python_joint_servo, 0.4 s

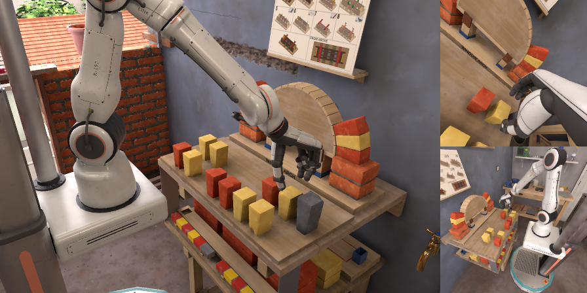R joints 36 8 128 57 22 -99, 520 -246 151, 2 -13 -99, 100 0 2, 69, tips 21 21 177, 34 111 178, 9 112 178, -14 57 94, -30 56 84. Torso joints 538. Base. Camera -155 -823 709, 52 72 -46, 81 -58 -1
arm.servo_j([0.635, 0.132, 2.234, 0.989, 0.377, -1.736])
arm.gripper.move(0.069)
arm.move_thumb(0.021, 0.021, 0.177)
arm.move_index(0.034, 0.111, 0.178)
arm.move_middle(0.009, 0.112, 0.178)
arm.move_ring(-0.014, 0.057, 0.094)
arm.move_little(-0.030, 0.056, 0.084)
torso.move(0.538)
base.move(0.000, 0.000, 0.000)

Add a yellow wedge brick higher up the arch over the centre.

arm.servo_j([0.635, 0.142, 2.247, 1.027, 0.367, -1.778])
arm.move_index(0.034, 0.112, 0.178)
